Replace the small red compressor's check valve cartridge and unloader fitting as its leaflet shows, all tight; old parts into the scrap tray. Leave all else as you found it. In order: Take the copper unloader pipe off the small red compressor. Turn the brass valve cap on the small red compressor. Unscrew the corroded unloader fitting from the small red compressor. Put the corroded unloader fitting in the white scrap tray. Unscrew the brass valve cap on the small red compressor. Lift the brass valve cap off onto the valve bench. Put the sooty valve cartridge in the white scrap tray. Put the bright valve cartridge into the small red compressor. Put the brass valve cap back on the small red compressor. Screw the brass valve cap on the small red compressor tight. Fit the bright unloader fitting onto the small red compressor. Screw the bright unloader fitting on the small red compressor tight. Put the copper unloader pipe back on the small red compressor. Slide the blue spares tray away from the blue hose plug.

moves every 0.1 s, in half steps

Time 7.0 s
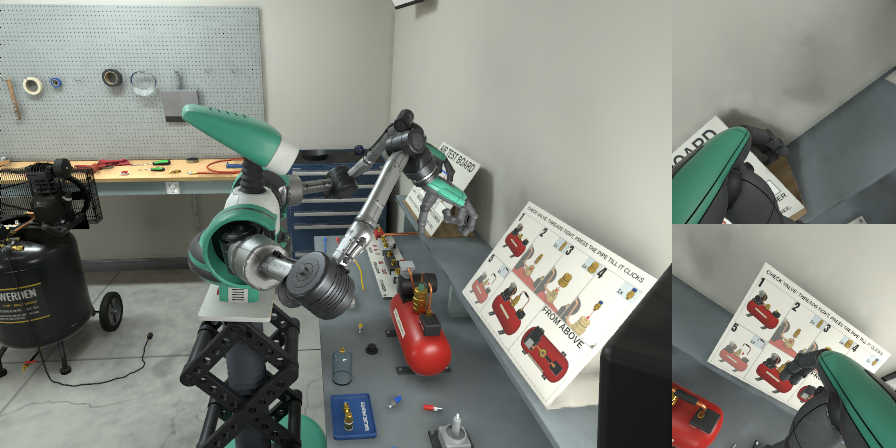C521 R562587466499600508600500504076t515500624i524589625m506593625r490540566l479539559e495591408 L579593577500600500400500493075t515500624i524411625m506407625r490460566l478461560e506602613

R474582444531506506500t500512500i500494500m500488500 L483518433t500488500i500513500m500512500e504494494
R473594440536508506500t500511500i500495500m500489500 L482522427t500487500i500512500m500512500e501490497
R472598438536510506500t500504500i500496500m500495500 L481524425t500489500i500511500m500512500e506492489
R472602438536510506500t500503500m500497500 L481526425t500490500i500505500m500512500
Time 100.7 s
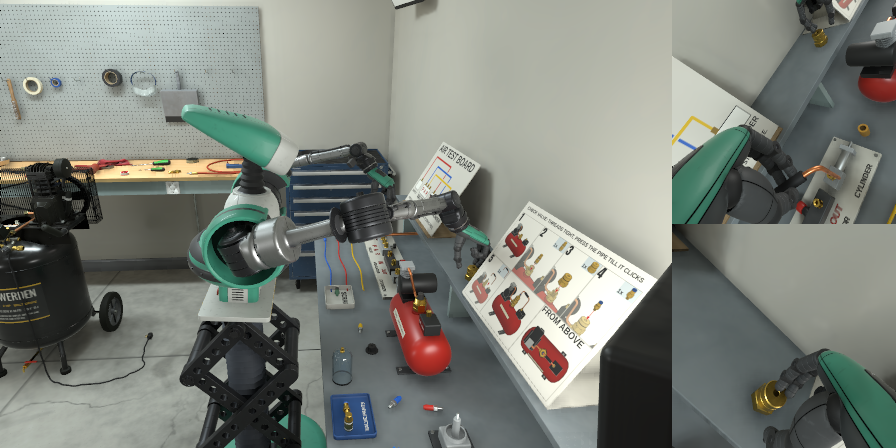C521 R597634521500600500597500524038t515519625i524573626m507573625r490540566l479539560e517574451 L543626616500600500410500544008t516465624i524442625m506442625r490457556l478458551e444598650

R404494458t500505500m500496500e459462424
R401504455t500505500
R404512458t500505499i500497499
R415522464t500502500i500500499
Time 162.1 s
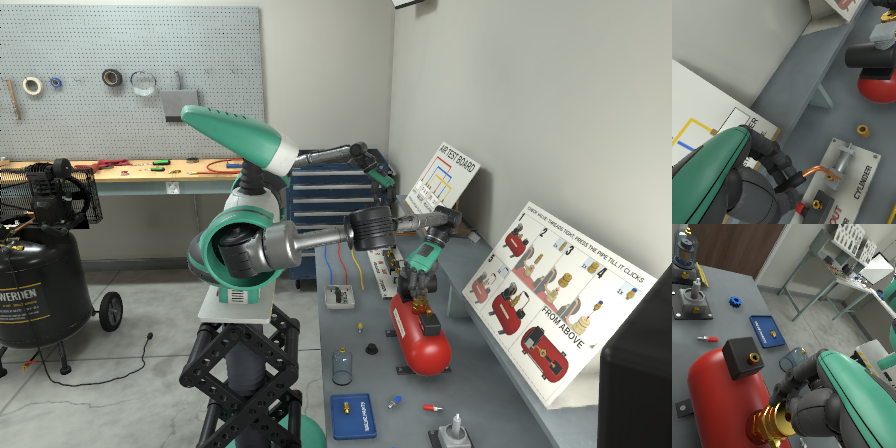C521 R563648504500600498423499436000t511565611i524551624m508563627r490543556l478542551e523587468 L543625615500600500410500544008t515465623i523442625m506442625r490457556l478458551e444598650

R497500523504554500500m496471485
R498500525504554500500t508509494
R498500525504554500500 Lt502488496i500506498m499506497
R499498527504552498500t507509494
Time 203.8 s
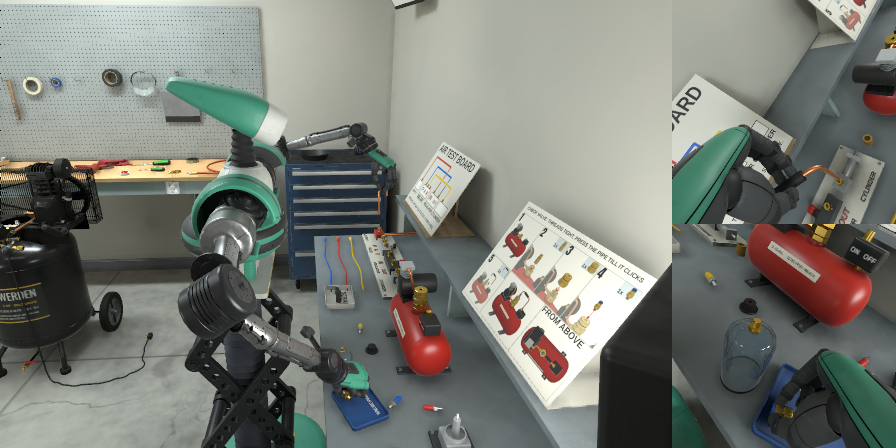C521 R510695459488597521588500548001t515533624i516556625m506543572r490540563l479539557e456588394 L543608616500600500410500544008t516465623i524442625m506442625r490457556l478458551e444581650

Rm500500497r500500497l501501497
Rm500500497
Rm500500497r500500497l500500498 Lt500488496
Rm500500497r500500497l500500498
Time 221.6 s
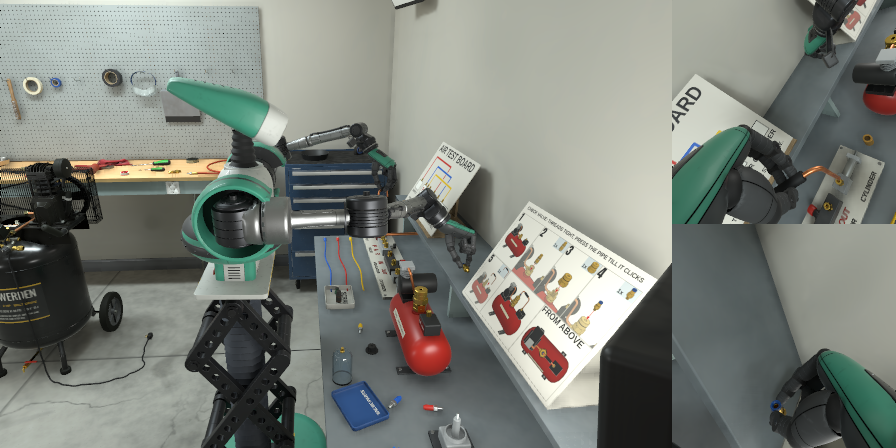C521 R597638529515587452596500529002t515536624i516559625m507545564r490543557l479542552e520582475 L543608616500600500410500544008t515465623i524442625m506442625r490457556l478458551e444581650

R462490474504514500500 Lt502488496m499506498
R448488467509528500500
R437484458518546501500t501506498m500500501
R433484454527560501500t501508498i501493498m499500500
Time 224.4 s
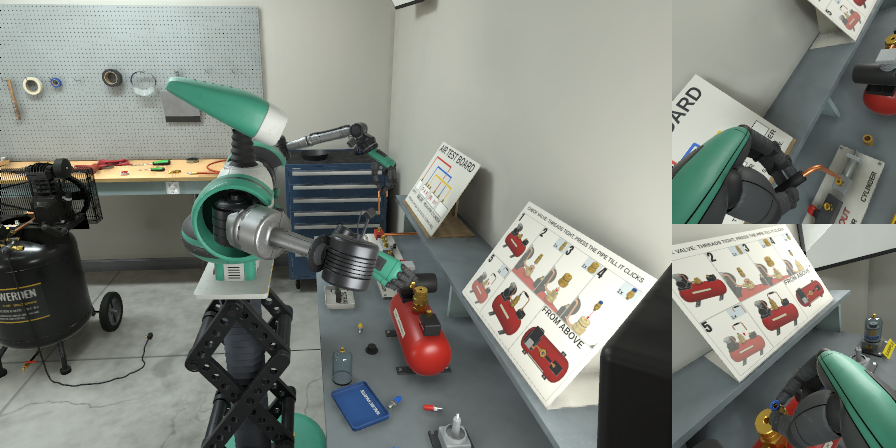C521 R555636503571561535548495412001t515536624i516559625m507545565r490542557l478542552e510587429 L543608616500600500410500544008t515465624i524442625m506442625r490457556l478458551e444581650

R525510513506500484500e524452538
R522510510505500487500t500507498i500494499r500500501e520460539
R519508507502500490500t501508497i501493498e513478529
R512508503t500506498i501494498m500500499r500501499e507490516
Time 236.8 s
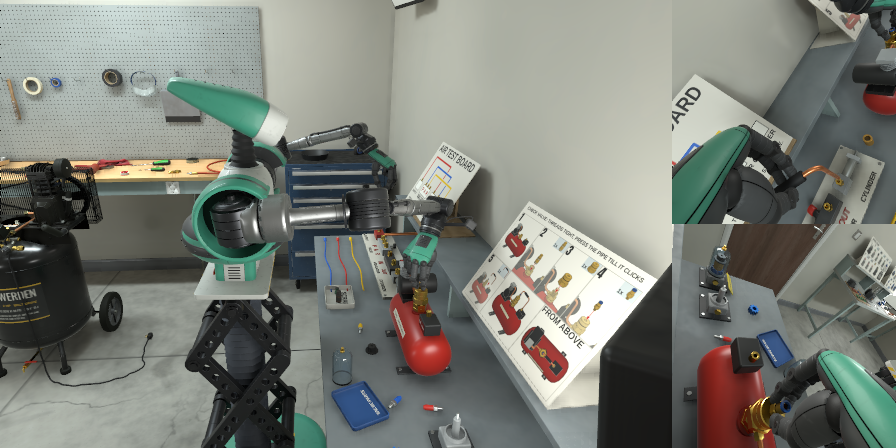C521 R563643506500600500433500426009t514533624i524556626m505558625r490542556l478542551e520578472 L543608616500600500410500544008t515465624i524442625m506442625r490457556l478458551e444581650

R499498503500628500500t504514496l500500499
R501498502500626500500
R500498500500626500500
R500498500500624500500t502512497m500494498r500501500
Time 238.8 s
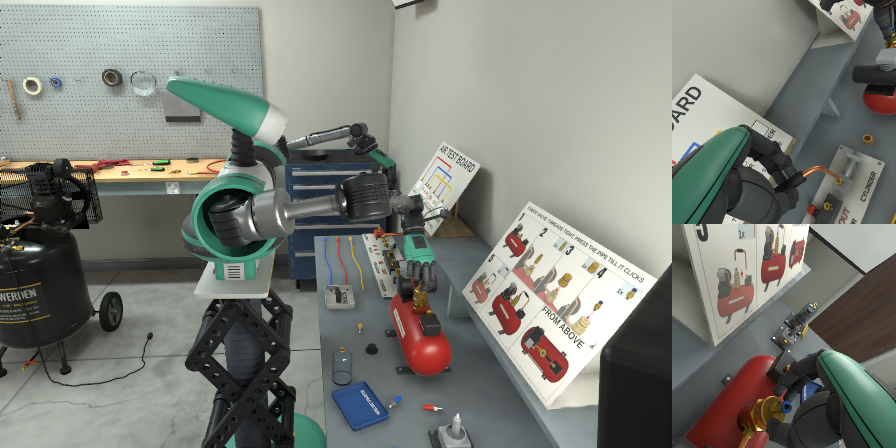C521 R563643507500600501528501404024t515527624i524566626m506566625r490541564l478539559e518566461 L543608616500600500410500544008t515465624i524442625m506442625r490457556l478458551e444581650

R497500499500374500500
R499500498501374502500e469468408
R497500499503374501500
R499500498503374501500
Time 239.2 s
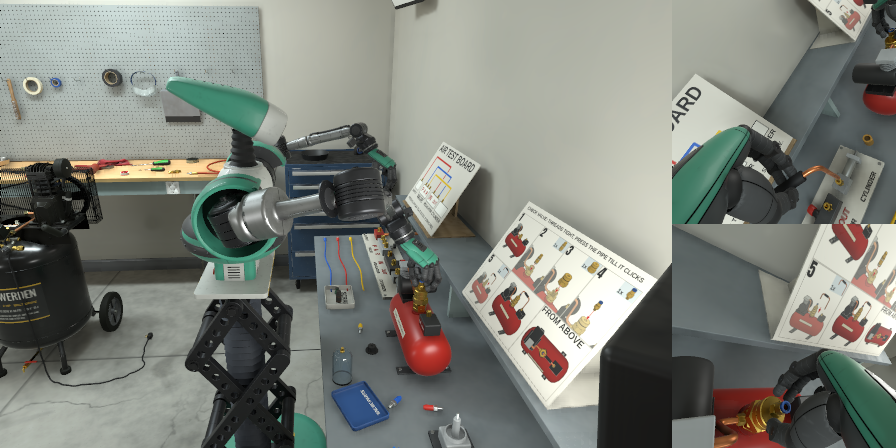C521 R563643506499600500592501461024t515527624i524566626m506566625r490541566l479539560e513560443 L543608616500600500410500544008t515465624i524442625m506442625r490457556l478458551e444581650

R499500498503376501500e453500403
R499500498502382499500i500499500m500499500
R499498498504396498500t500504500i500494500m500495500e465496448
R502498499504416500500
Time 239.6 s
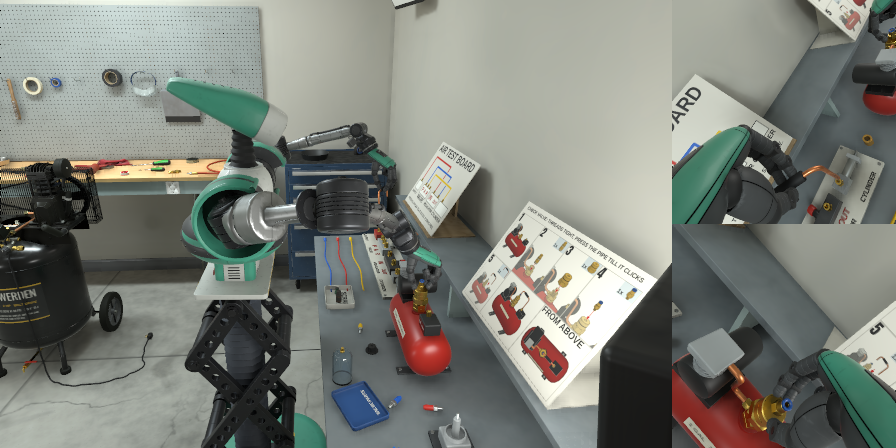C521 R562643506500600499591501541022t515528624i524564626m506565625r490541566l479539560e505560427 L543608616500600500410500544008t515465624i524442625m506442625r490457556l478458551e444581650

R504498500503430501500t500504500i500494500m500495500
R504500500503436501500t500504500i500494500m500495500e494528476
R504498500502454499500i500494500m500495500
R504498498t499499500i500494500m500494500
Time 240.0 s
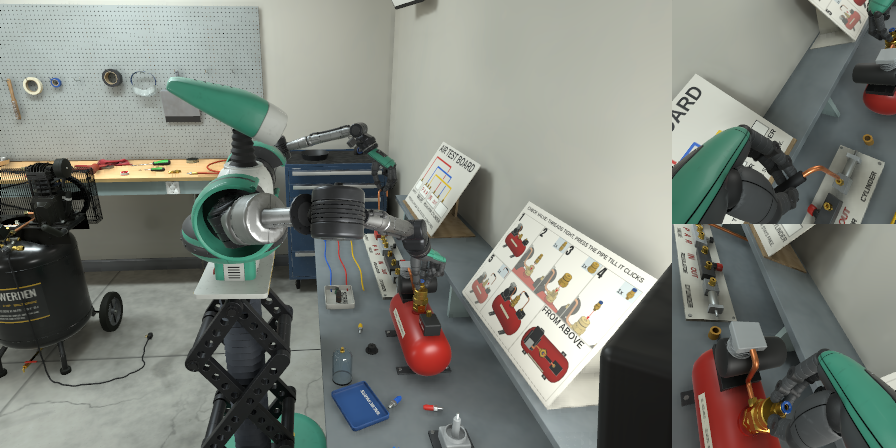C521 R563643507500600499564500577011t516531625i524556626m507559626r490541566l479539560e504563424 L543608616500600500410500544008t515465624i524442625m506442625r490457556l478458551e444581650

Rt499503499i500498499m500499499 Lt502488496
Rt499509498i499496498m499497498r500500499l500501498
Rt500515496i498494497m499495497r500500497l500500497
R501500497501510502500t500516495i498493497l501500497e497506493
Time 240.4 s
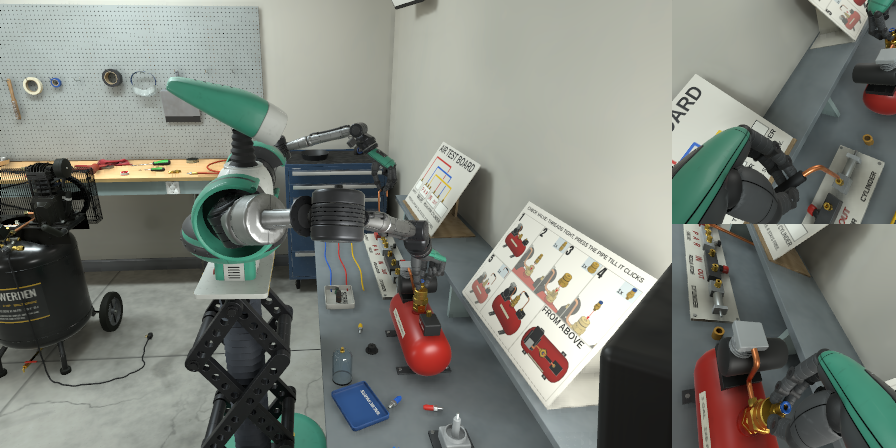C521 R563643507500600499564500577010t516532625i524556626m506558625r490541564l479539558e504563423 L543608616500600500410500544008t516465624i524442625m506442625r490457556l478458551e444581650

R501500497501536502500t500516495i498492497m500494497r500500497l501500497e499514492
R501500497498558501500m500493497r500500497e503530492
R501500497497570499500t501514496l500500498e510544498
R501500497499588498500r500500497l500500498e518542510
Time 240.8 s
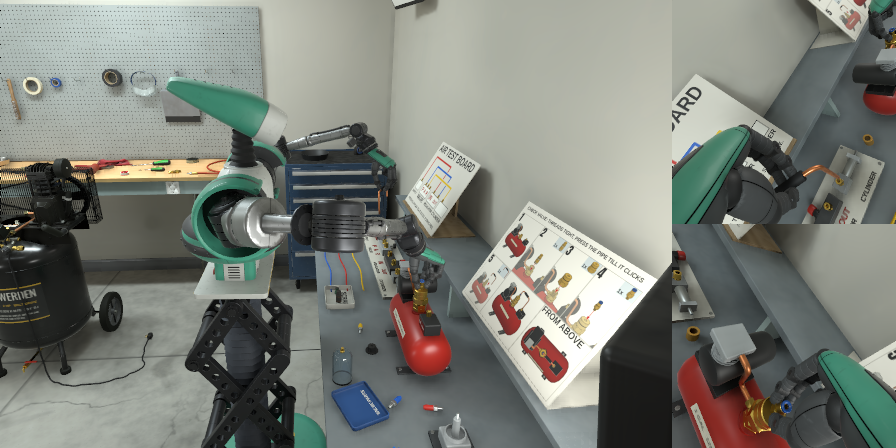C521 R563643507499600499585501552008t515534624i524556625m506558625r490541561l479539555e504569422 L543608616500600500410500544008t516465624i524442625m506442625r490457556l478458551e444581650

R501500497500610500500
R502500499500624500500r500501497l500501498
R502498499498628501500
R499500498497628499500
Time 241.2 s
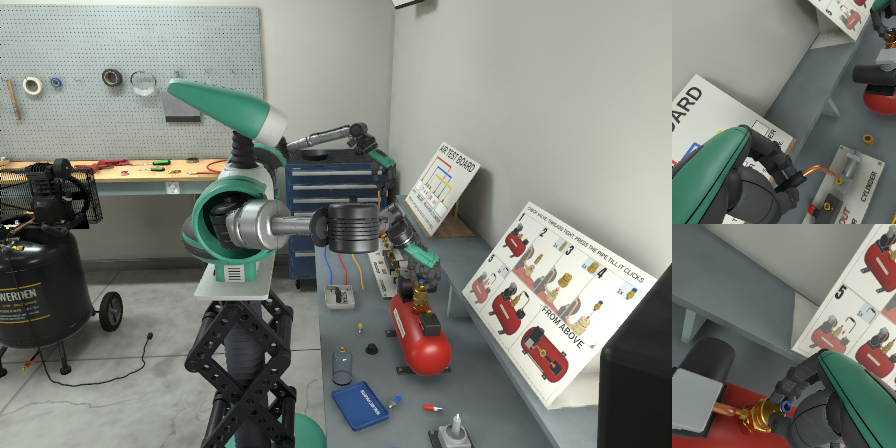C521 R563643507499600501597501474009t515533624i524555625m506558625r490541558l479540553e512572434 L543608616500600500410500544008t516465624i524442625m506442625r490457556l478458551e444582650

R499500498496630500500t501515495r499501498l500501499e543504608
R499498498496630502500
R497498499496628502500e523490608 Le498494501
R497500499498628501500e515494596
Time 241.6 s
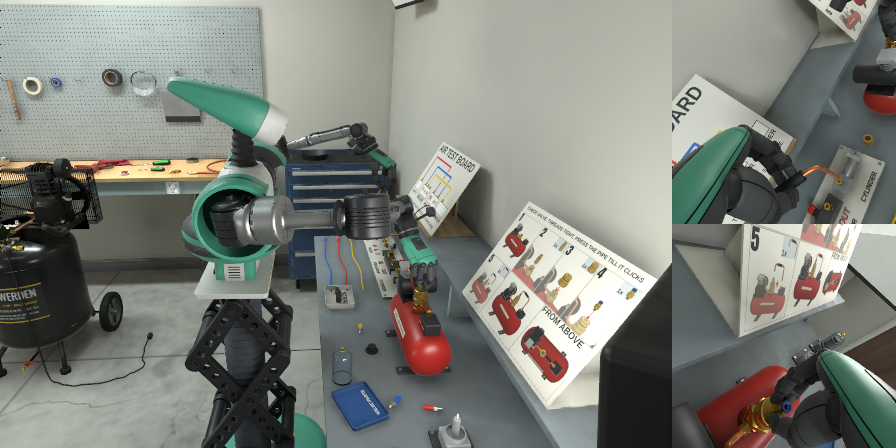C521 R563643506500600501540501408008t515533624i524555625m506558625r490542556l478541552e519573455 L543608616500600500410500544008t516465624i524442625m506442625r490457556l478458551e444581650

R498498501497628499500r500501499l500501499e508506584
R498498501498628501500e505524570
R498496501500626500500
R498498501500626500500
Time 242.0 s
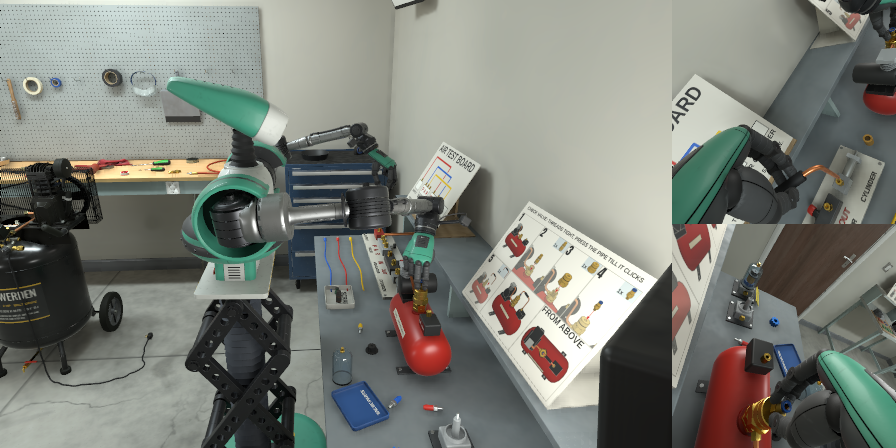C521 R563643506500600500453500412008t515534624i524555626m506559626r490543556l478542551e520576470 L543608616500600500410500544008t516465624i524442625m506442625r490457556l478458551e444581650

R499498503500626500500
R497498503500628500500
R499498503499628498500
R499498503500628500500
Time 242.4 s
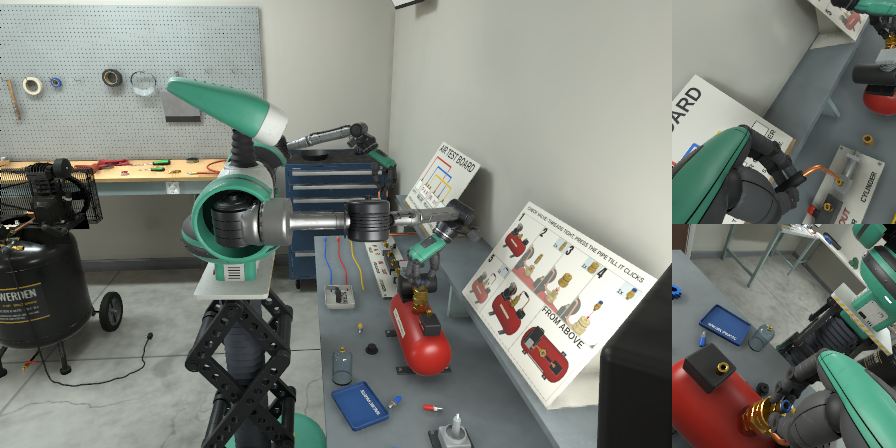C521 R563643506500600500402500481008t515534624i524556626m506559626r490543556l478542551e520583469 L543608616500600500410500544008t516465624i524442625m506442625r490457556l478458551e444581650

R499498503500626500500t502512496e494498404
R501496502502592499500t501506499i499497499m500496499
Rt499500500i500501500m500501500
R502498504t500499500
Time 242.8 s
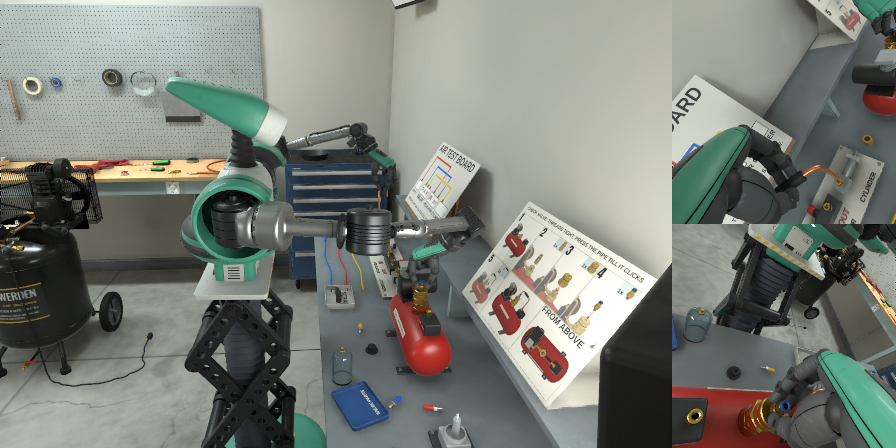C521 R563643506500600500409500542010t516533625i524557626m507559626r490543556l478542551e520583455 L543608616500600500410500544008t516465624i524442625m506442625r490457556l478458551e444581650

R502498504500496500500t500499500i500501500m500502500 Lt500488496
R501500502500462500500t499498500i500502500m500502500
R500500500502416499500t499497500i499503500m500504500
R498502501502382499500t499494500i500509499m500506500r500498504l501498503
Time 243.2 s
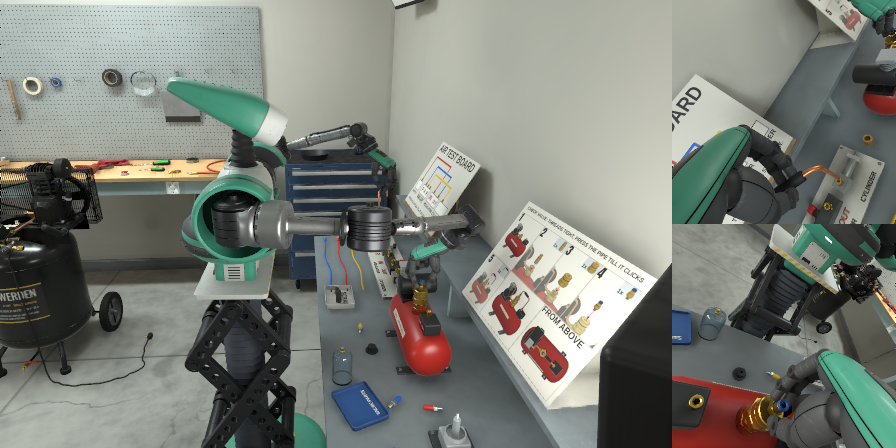C521 R563643507500600501402500518016t515530625i524560626m507562626r490543556l478542551e520583462 L543608616500600500410500544008t515465624i524442625m506442625r490457556l478458551e444581650

R498500501499372498500t500496500i499509499r500499503l500499503
R499498498497370499500t500499499i500505499m500503499r500498507l501498505
R501496497497368499500i499500500r500499504l500499503
R500498496498368501500t500501500
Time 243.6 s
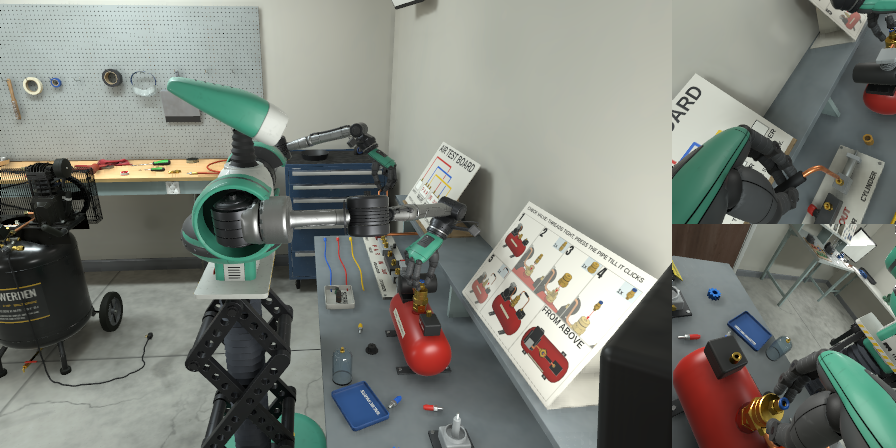C521 R563643507500600501424501435025t515527624i524567625m507566625r490540562l478540556e520580471 L543608616500600500410500544008t515465624i524442625m506442625r490457556l478458551e444581650

R500500496498370501500i500499500r500500502l500500502
R500500496500372500500r500500502e495448460
R501500497500372500500r500500502
R499498498499372498500r500500502l501500502
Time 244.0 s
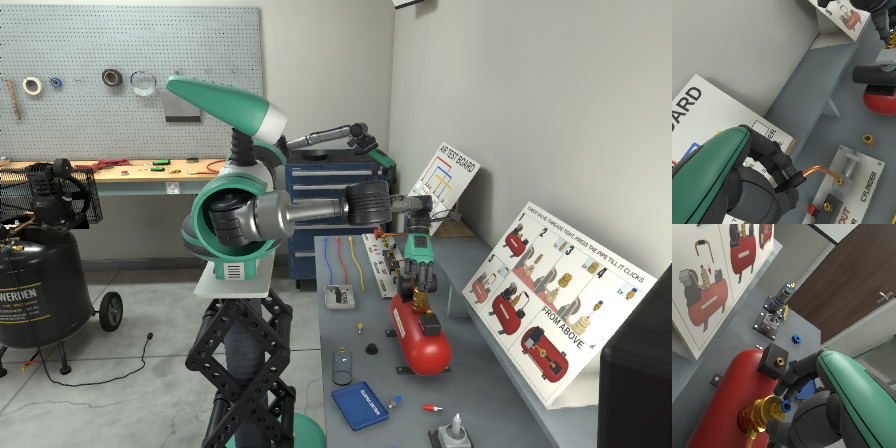C521 R563642507500600501504501400024t515527625i524566625m507567625r490540564l478540558e519570464 L543608616500600500410500544008t515465624i524442625m506442625r490457556l478458551e444580650

R497502497500374500500r500500502
R499498498500374500500
R499500498502374499500
R499500498502372499500
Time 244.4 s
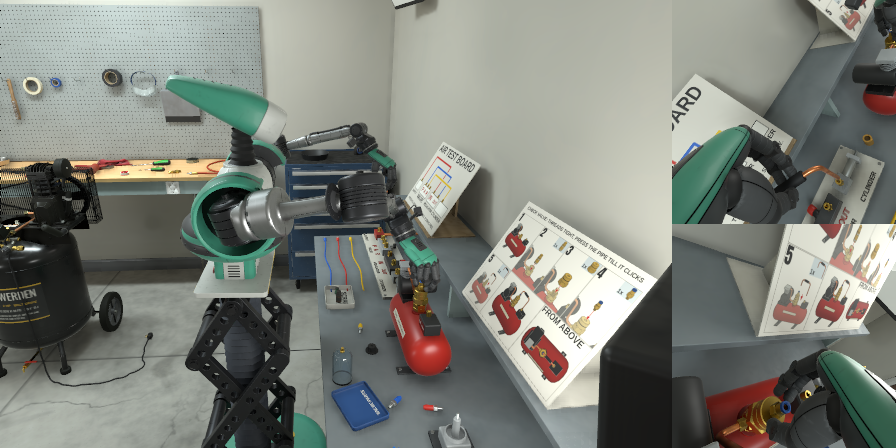C521 R563643506500600500580500440024t515527625i524566625m507567625r490540566l479540559e516563448 L543608616500600500410500544008t515465624i524442625m506442625r490457556l478458551e444580650

R499500498503374501500e455490395
R499498498503376501500
R499500498503380501500
R502496499502394499500t500505500i500496500m500496500e464496444
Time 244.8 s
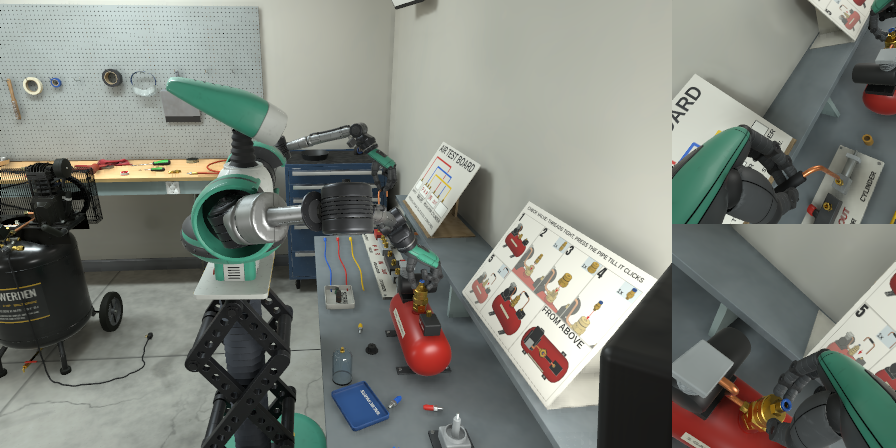C521 R562643506499600499597501523024t515527625i524566625m507567625r490540566l479540559e507562429 L543608616500600500410500544008t515465624i524442625m506442625r490457556l478458551e444581650

R502498499502414499500e476486471
R503498501503426501500t500505500i500496500m500496500
R504498500504434500500t500505500i500496500m500496500
R506498499504454500500t500505500i500496500m500496500
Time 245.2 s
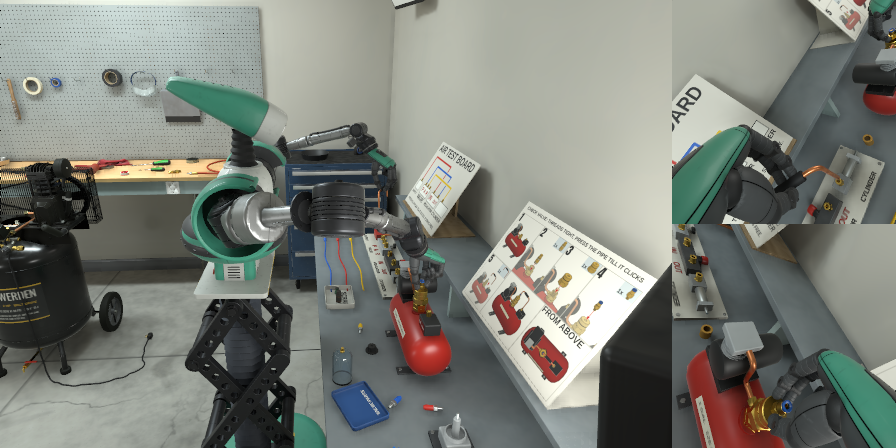C521 R562643507500600499570501571015t516532625i524562625m507562625r490540566l479540559e504561424 L543608616500600500410500544008t515465624i524442625m506442625r490457556l478458551e444581650

Rt499500499i500496500m500496500e500524489
Rt499500499i500495500m500495500
Ri500495500m499500500
Rt499505499i500499500m500499500
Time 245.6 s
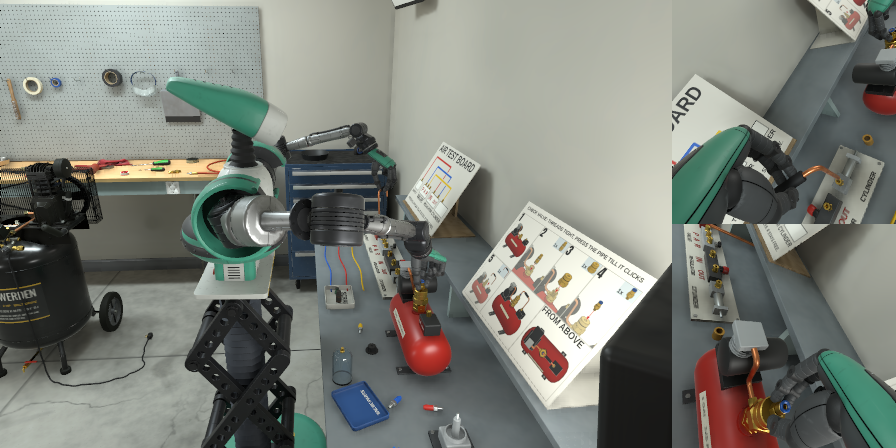C521 R563643507500600500564500577013t516530625i524557626m506559625r490540566l479540559e504564423 L543608616500600500410500544008t515465624i524442625m506442625r490457556l478458551e444581650

R500500500500510500500t500512497i499498498m500498498r500500498l500500499
R499502498498536501500t501515496i499498498m500496498r500500497l500500497e501510497
R499502498498558501500i499496498m500496498e504530494
R502500499500570500500t502514495i499494498m499494497r500500497e506542495
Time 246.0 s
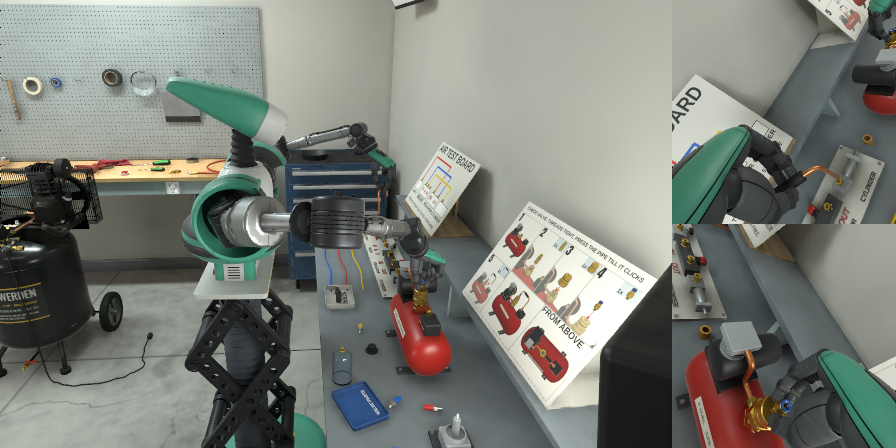C521 R562643506499600499578501562010t515534624i524558625m506559625r490540563l479540557e504567422 L543608616500600500410500544008t515465624i524442625m506442625r490457556l478458551e444581650

R502500499500588500500t502514496m499493497r500500497l501501498e519542513 Le500500500
R502500499498610501500l501501498
R503498501497624499500r500500497l501501498
R503500501497628499500i498493498l500500498
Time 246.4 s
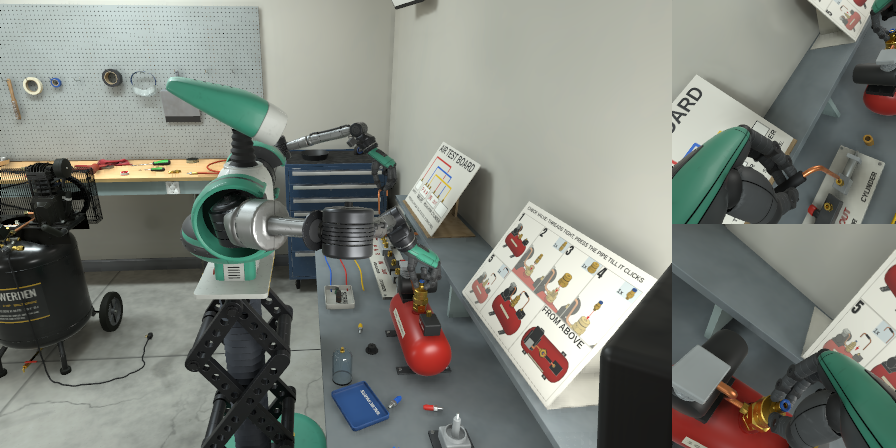C521 R563643506499600501599501486009t516533625i524558625m506558625r490540560l479541554e512572434 L543608616500600500410500544008t515465624i524442625m506442625r490457556l478458551e444581650

R502500499497630499500t502515495m500495498r500501497l500500498e550500605
R502500499497630499500
R502498499496630502500r500501498l500501498e534510610 Le500500500
R500500500497628503500e524494610 Le500504500
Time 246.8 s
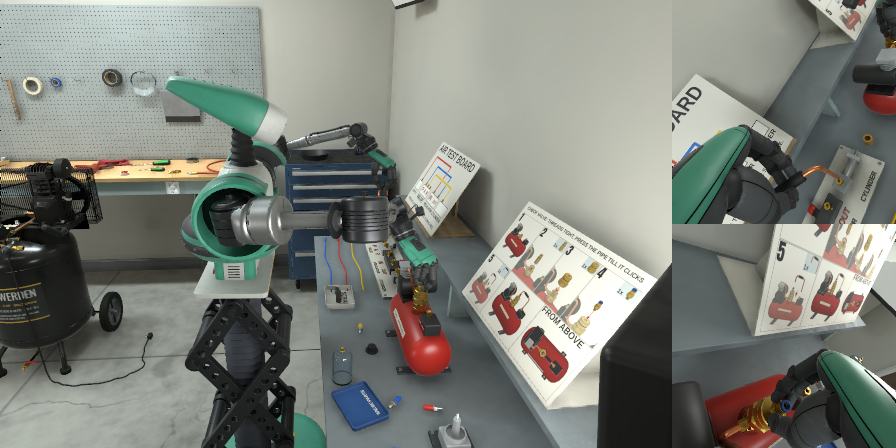C521 R563643507500600501560501420009t515533625i524557625m506558625r490541557l479541552e518574450 L543608616500600500410500544008t515465624i524442625m506442625r490457556l478458551e444581650

R499500498496628502500e512476609 Le500502500
R500498500498630501500r499501499
R500496500498630501500
R500498500501630502500
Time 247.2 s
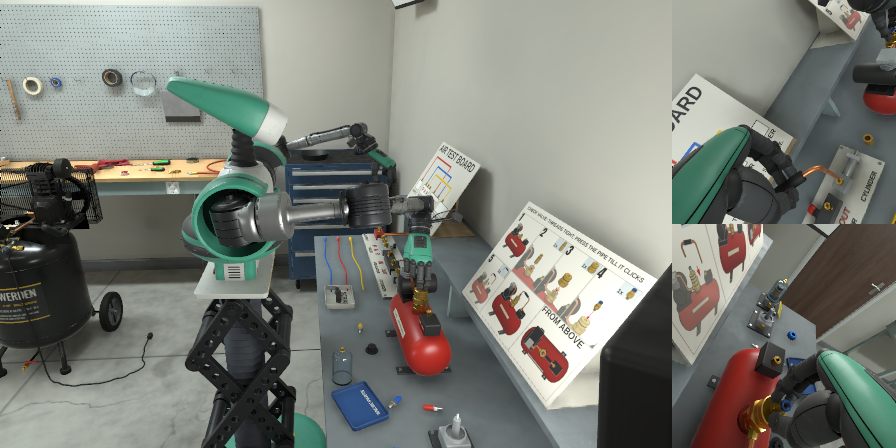C521 R563643507501600500474500403009t515534624i524558625m506559625r490542556l478542551e520574467 L543608616500600500410500544008t515465624i524442625m506442625r490457556l478458551e444581650

R498498501501628502500
R498498501500628500500
R498498501500628500500
R498498501500628500500e501514464
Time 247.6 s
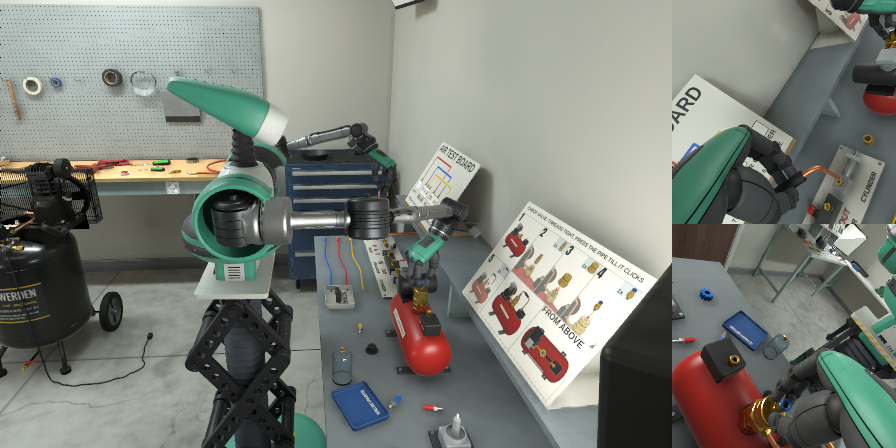C521 R563643506500600500408500460009t516534624i524558625m506559625r490542556l478542551e520582471 L543608616500600500410500544008t515465624i524442625m506442625r490457556l478458551e444581650

R498498501500626500500
R498498501500626500500t502513496r500501500
R498498501500592500500t501506499i499497499m500497499
Rt499500500i500501500m500501500r500499500
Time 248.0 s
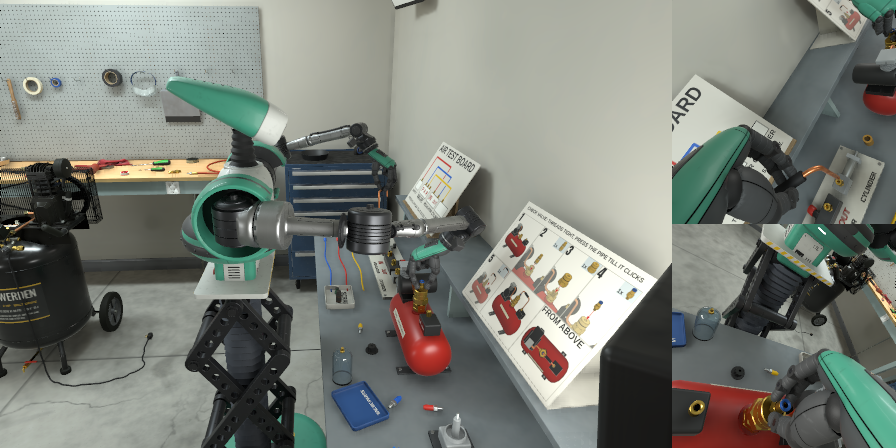C521 R563643506500600500408500539010t516534624i524558625m506559625r490542556l478542551e520583456 L543608616500600500410500544008t515465624i524442625m506442625r490457556l478458551e444581650

Rt500499500r500499500
R499498503500496500500t500499500i500502500m500502500
R501500502500462500500t500499499i500502500m500503500
R500500500502416499500t500497499i500504500m500505500
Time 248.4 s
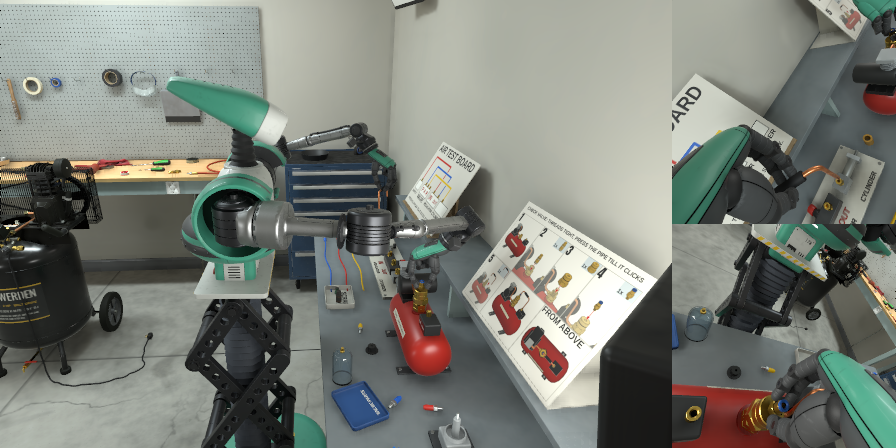C521 R563643507500600500406500534015t516531625i524561626m506561625r490541556l478542551e520583457 L543608616500600500410500544008t515465624i524442625m506442625r490457556l478458551e444581650

R498500501502384499500t499496500i500506500m500505500r500499504l500499501
R498498501500372500500t499497500l501498505
R498498501498370501500r500499507l500499504
R500498500497370499500l500499503
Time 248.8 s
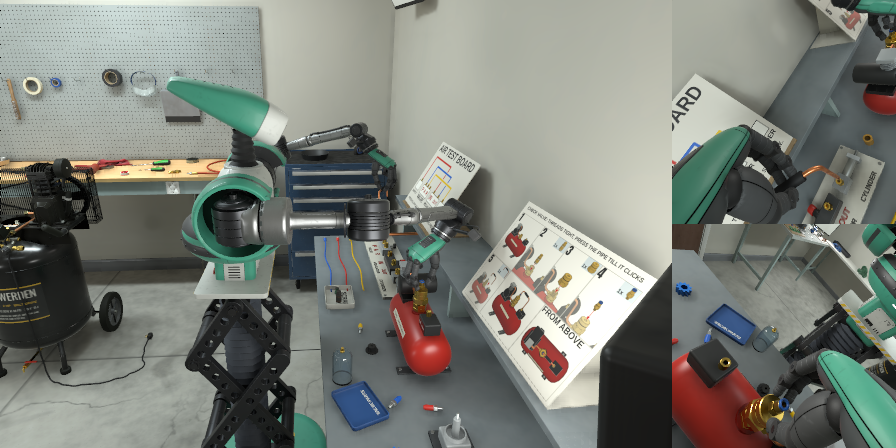C521 R562643507500600501412501453023t515528624i524566626m506566625r490540561l479540555e520582471 L543608616500600500410500544008t515465624i524442625m506442625r490457556l478458551e444581650

R501498497499372498500r500500504l500500502
R500500496500372500500e497450475
R500500496498372501500r500500502l501500502
R499500498497372499500
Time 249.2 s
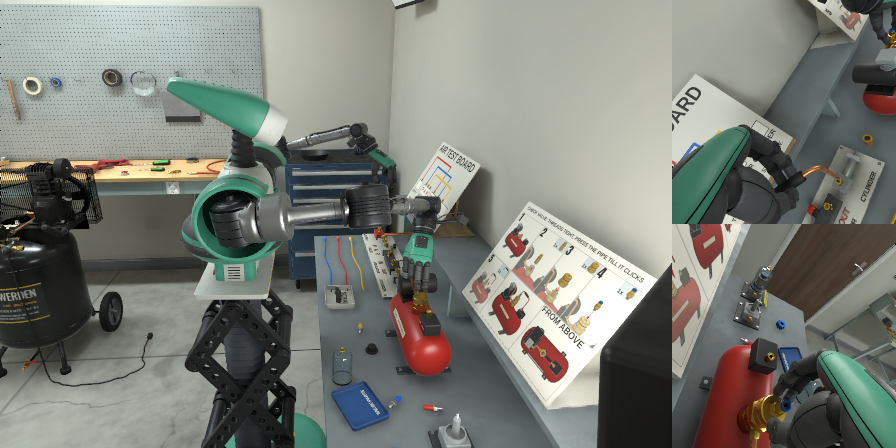C521 R563643507500600501481501402023t515528624i524567626m506566625r490540565l478540557e520573467 L543608616500600500410500544008t515465624i524442625m506442625r490457556l478458551e444581650

R499498498500372500500l500500502
R499500498500372500500
R499500498500374500500
R497500499503374501500l501499501
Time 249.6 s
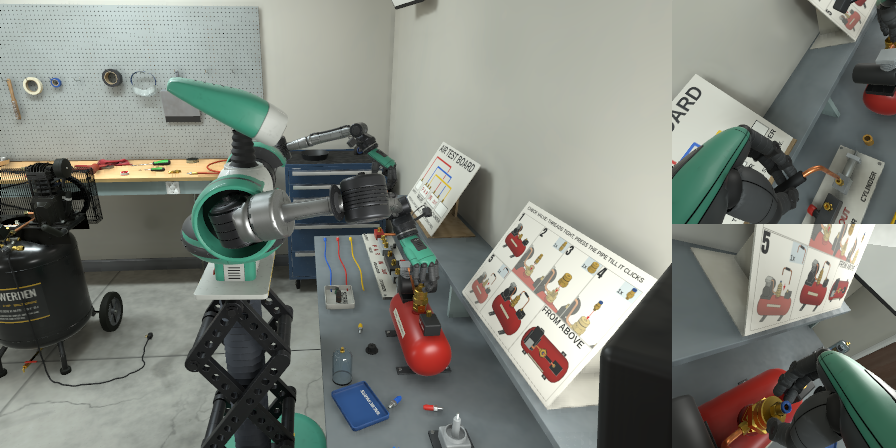C521 R563643506500600500565500424023t515528624i524567626m506566625r490540566l478540559e517564452 L543608616500600500410500544008t515465624i524442625m506442625r490457556l478458551e444581650

R499500498503374501500
R499500498503374501500e456486399
R499500498502376499500
R499498498502380499500
